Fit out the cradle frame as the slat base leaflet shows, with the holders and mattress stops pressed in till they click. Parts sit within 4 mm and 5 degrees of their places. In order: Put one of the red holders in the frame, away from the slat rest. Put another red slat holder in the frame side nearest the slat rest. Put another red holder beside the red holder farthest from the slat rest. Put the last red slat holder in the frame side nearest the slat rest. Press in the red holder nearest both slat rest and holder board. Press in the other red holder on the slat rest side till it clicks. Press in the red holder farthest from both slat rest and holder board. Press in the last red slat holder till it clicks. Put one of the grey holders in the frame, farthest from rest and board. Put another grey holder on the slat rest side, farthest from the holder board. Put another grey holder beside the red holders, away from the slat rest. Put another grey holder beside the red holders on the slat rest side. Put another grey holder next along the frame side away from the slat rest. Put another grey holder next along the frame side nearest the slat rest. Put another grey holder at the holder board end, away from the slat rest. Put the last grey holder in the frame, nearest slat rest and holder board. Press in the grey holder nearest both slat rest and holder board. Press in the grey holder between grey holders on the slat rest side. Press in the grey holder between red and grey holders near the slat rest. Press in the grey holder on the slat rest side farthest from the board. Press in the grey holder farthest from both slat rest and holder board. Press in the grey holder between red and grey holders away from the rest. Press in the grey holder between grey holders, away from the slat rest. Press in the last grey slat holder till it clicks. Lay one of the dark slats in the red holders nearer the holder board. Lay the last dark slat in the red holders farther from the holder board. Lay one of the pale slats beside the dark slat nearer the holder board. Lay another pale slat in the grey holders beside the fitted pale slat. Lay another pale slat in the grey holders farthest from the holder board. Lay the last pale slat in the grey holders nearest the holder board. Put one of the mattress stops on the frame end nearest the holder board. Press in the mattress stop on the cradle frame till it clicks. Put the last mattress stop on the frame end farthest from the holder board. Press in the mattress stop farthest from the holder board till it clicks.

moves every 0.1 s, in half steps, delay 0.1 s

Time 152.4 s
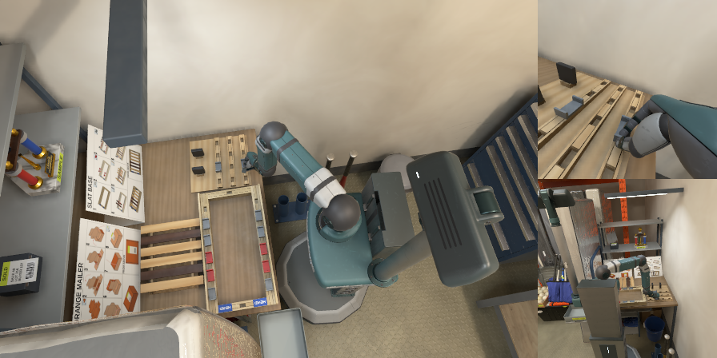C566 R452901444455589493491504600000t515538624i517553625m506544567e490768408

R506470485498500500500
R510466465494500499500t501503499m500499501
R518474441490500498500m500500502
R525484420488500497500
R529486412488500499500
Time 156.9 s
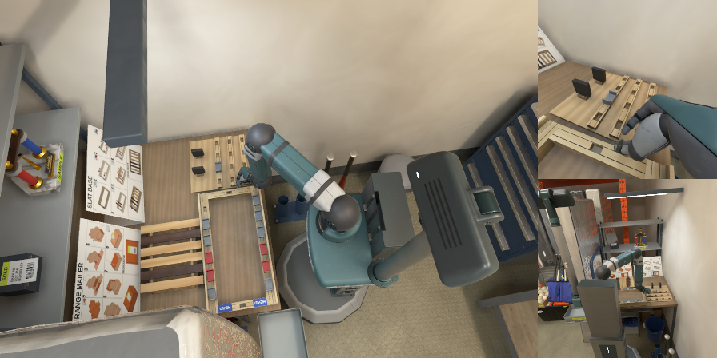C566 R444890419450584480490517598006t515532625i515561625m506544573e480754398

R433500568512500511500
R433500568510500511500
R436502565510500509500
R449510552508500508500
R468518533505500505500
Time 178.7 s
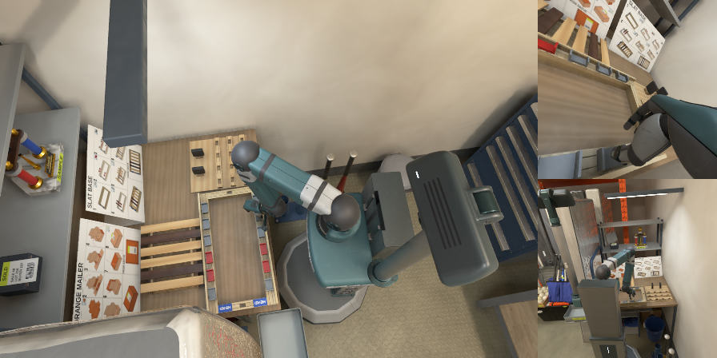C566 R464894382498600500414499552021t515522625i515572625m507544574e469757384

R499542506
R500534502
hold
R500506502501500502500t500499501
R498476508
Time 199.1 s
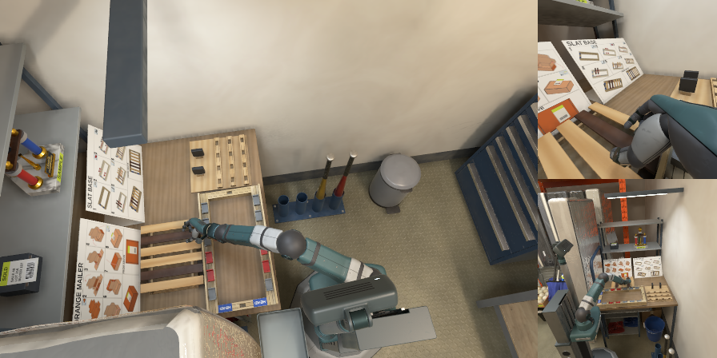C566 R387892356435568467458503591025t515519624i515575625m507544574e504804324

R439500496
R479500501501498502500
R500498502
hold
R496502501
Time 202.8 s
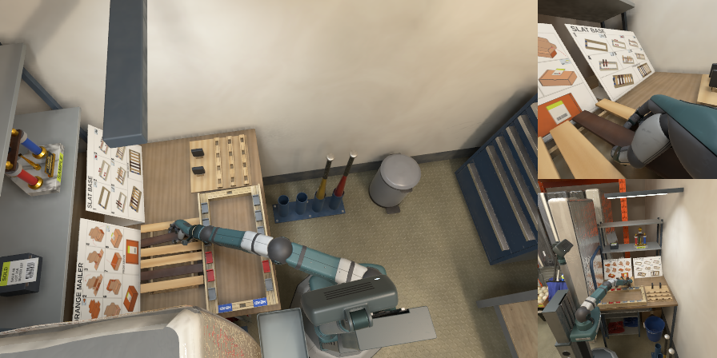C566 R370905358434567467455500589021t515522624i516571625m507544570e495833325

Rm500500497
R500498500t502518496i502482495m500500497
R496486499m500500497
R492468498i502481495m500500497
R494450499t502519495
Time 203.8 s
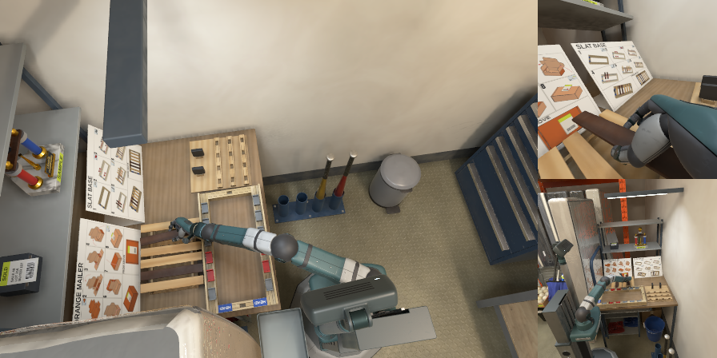C566 R377890356433567467456500590020t515522624i515571625m507545563e498817324

R601498472498502500500
R603500471498502500500
R601500470496502499500
R601500470496502499500
R601502470496502499500
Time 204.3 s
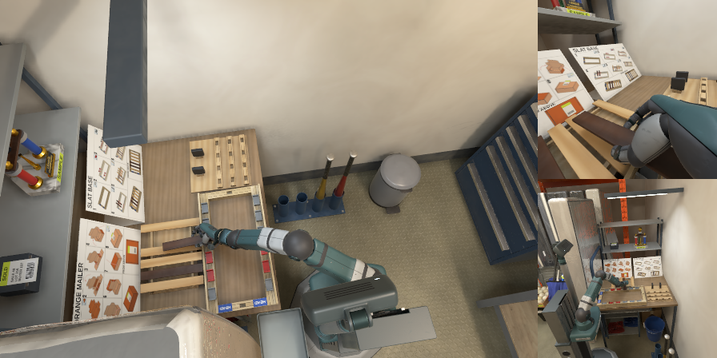C566 R404889349432566467458502591020t515523624i515571625m507545563e510794321

R601502470498502500500
R601500470498502500500
R601500470496502499500
R601500470496504499500
R597502471
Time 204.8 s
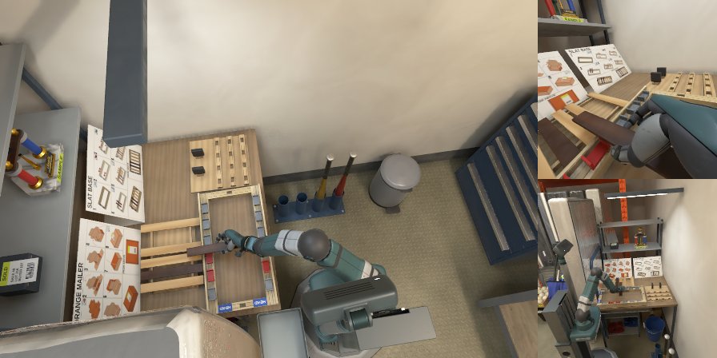C566 R432889342431565468461504592020t515523624i515571625m507545563e521781318

R577512477498502500500
R553522484
R527518492
hold
hold
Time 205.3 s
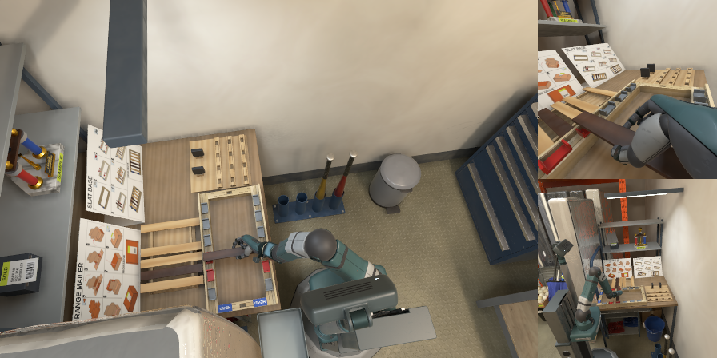C566 R447892337431565468462505592020t515523624i515571625m507545563e526777317

hold
R504508501504498501500
R507516504505498503500
R505518503
R502518500502500500500
R500518500
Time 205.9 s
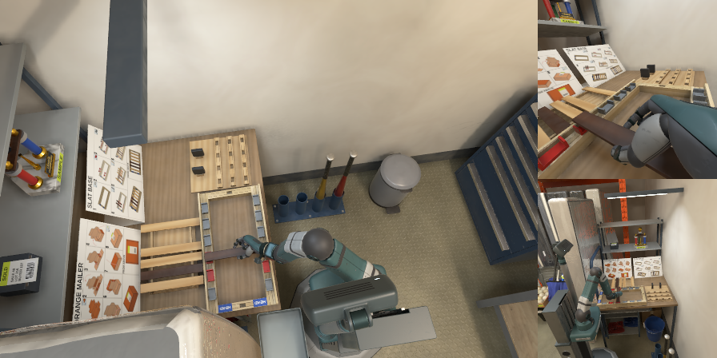C566 R448895338430565470462502592020t515523624i515571625m507545563e523779318

R502518500
R500516500
R500514500
R500510500
hold
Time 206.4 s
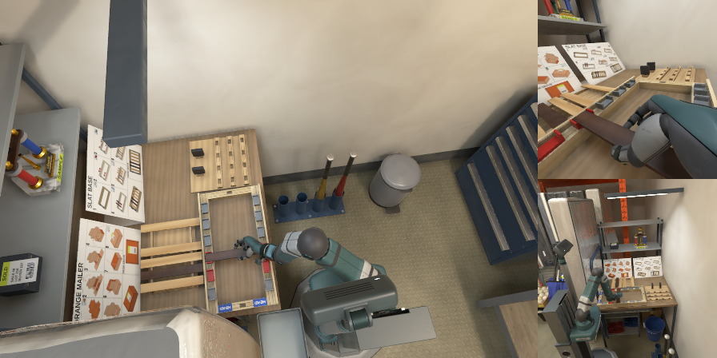C566 R448900338431565470461502592021t516523624i515571625m507545563e520783319

hold
Rt501509498i501490498
Rt499500500i500500501
Rt500498500i500502500
Rt500496500i500504500
Ri500504500
Ri500503500
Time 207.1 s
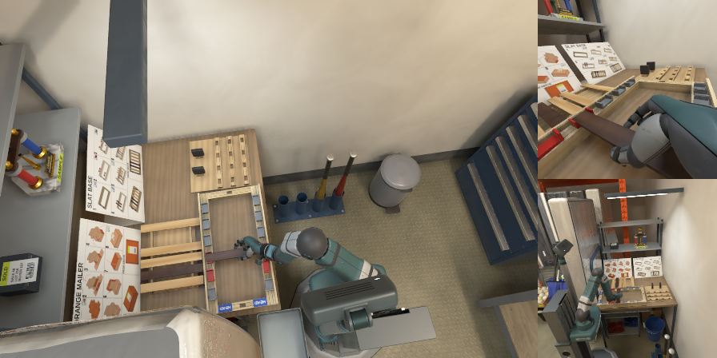C566 R448900338430565470461502592025t516520624i515573625m507545563e519783319

Rt500498500m500499504
Ri500501500m500498507
R500490500m500498508
R500470500m500500506
R489462504t500503500i500497500m500501505
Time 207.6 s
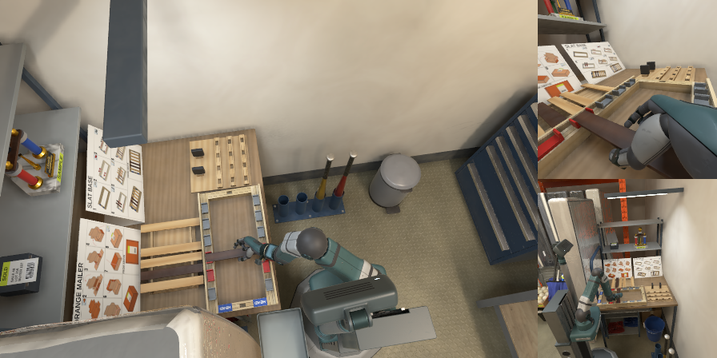C566 R448900338431565470461502592028t516517624i515577626m507543569e520783319

R467468509t500510499i501491499m500501501
R437480516500498500500t500504500i500496500m500500502
R414490523500498498500t500510499i501490498m500500499
R403498527500496498500t499496501i499504501m500500501
R401500526i499504500
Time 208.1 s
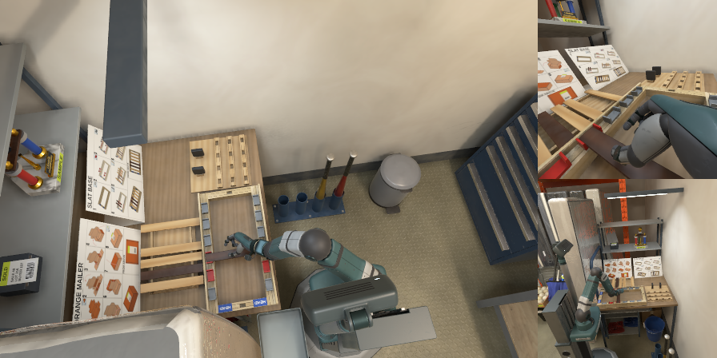C566 R435893341431565469460502592018t516523624i516570625m507543573e521781318

R401500528502498500500
R403500529502498500500
R403498529502498499500i500501500
R401498528502498499500
R401500530502498500500
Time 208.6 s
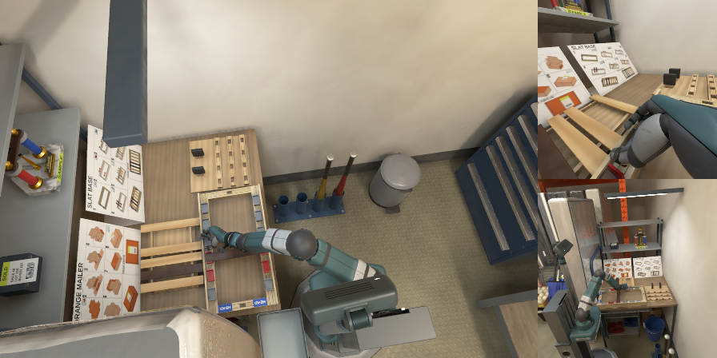C566 R409893348433567468458501591025t515519625i515574625m507544574e511792321

R401502530
R401502530500498500500
R403504529502498499500
R414508527
R431512523
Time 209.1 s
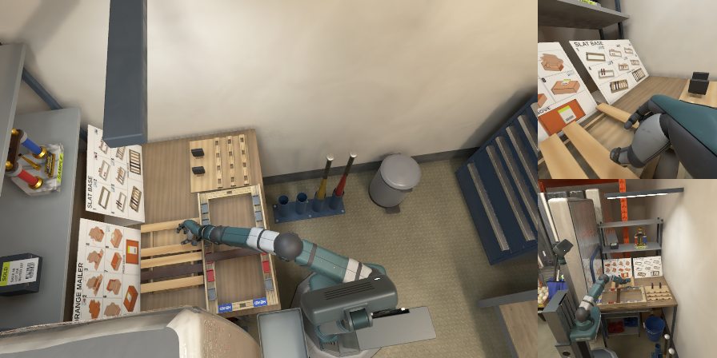C566 R381893355435568467456501590025t515519625i515574625m507544574e500811323

R455510516
hold
R497500503
hold
R501502502500500500500
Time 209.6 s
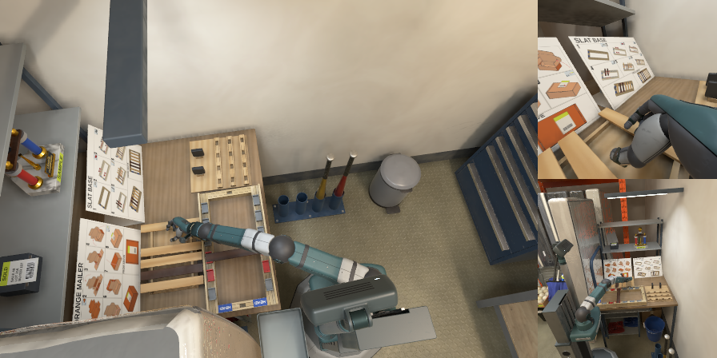C566 R371895358435568467455501589025t515519625i515574625m507544574e496825325

B496500500
B485500500
R500498498 B470500500
B457500500
B448500499
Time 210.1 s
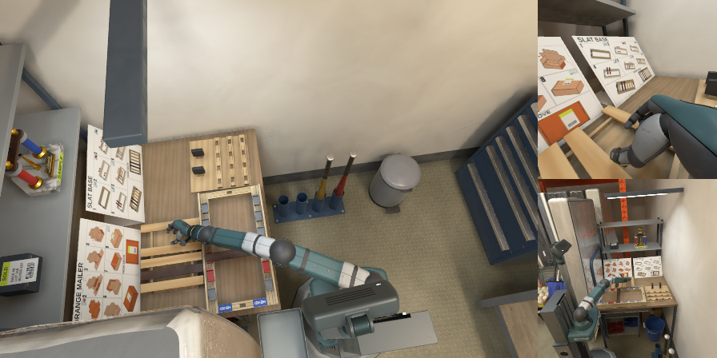C566 R372895352435568467455501589025t515519625i515574625m507544574e497825318

B444500499
B445500499
B452500499
B463500499
B478500500
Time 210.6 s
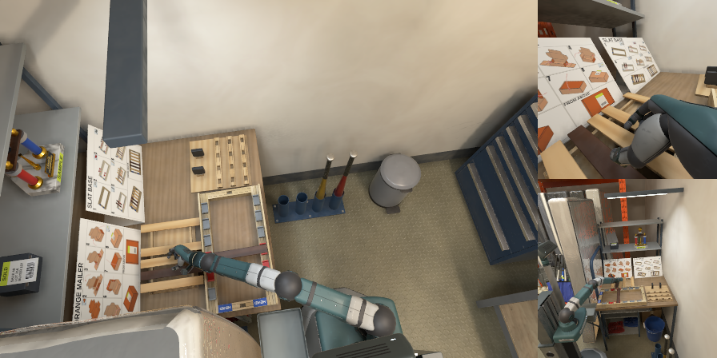C566 R377895324434568467456500590025t515519625i515574625m507544574e502825291

hold
hold
hold
hold
hold
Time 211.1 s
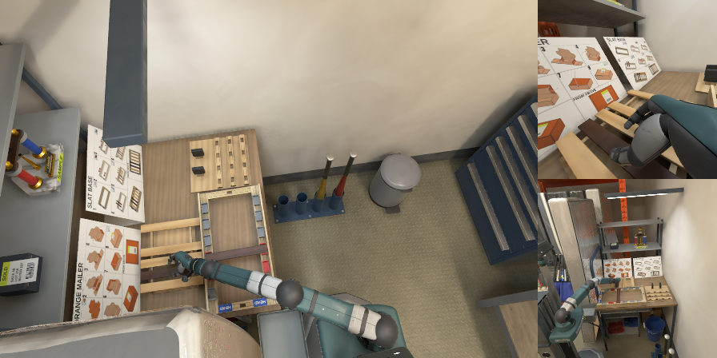C566 R377895320434568467456501590025t515519625i515574625m507544574e503825286

hold
R497518497i500501500
R493536494
R495540497
R499532498501500502500t501495500i500505500
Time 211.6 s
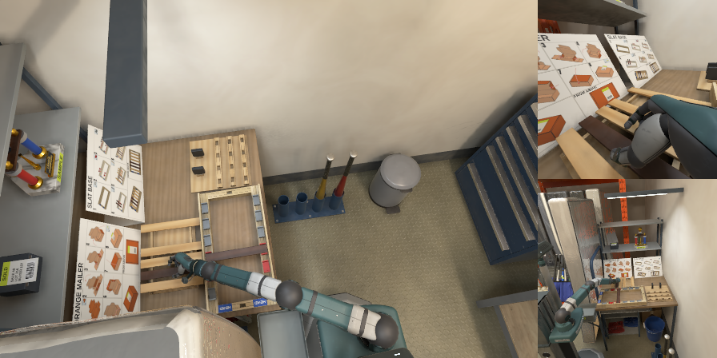C566 R377899319435568467455501589025t515519625i515575625m507544574e502828285

R501518496
R501508494500500500500
Ri500503500
Rt500502500i499500500
R500502500t500507499i500494500
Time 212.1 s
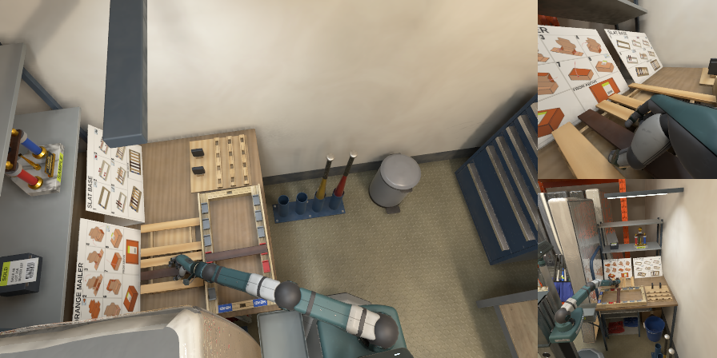C566 R376904318434568467455500589032t516515625i515579625m507544574e501832285

R500504500t500514498i501487499m500500497
R500506500t501520496i502481497
R500506500t501518496i502483496m500500497
Rt499496501i500502501m500500503
Ri499503501
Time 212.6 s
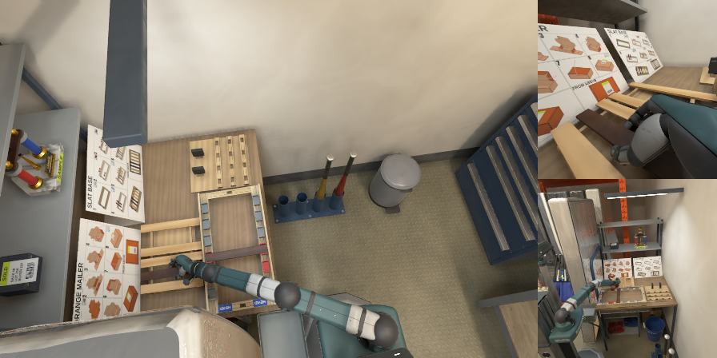C566 R376904318434567467455500589021t516522624i515572625m507544571e501833285

Rt499500500i500499500
Rt500511498i501490498m500500499
Rt501520496i502482496m500500497
Rt500515497i501486497
Rt500508499i500491499m500500497
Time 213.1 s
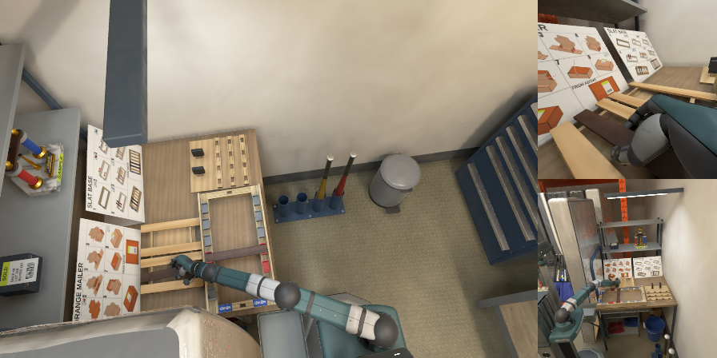C566 R376905318434568467455500589021t515522624i516572625m507544573e501833285

Rm500500497
Ri501491498m500500497
Rt501509498m500500497
Ri501490498m500500497
R500498500t501510498i501490498m500500497
R496484499t501511498m500500497
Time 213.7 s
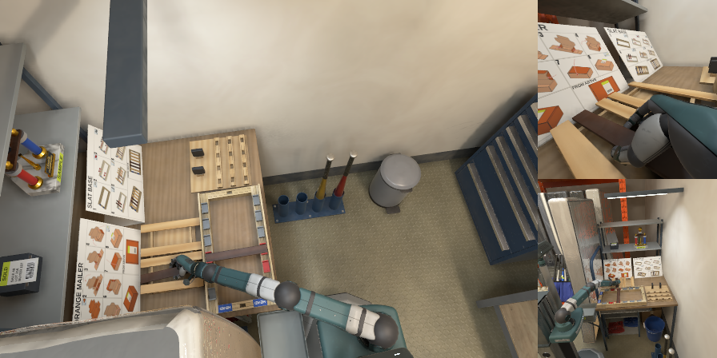C566 R376905318434568467455500589021t515522624i515572625m507544567e501833285

R494468499i501489498m500500497
R494452499i502489498m500501498
R502444499500500500500t501512498i502488498m500501498
R524446493
R552456489t501514497i501486497
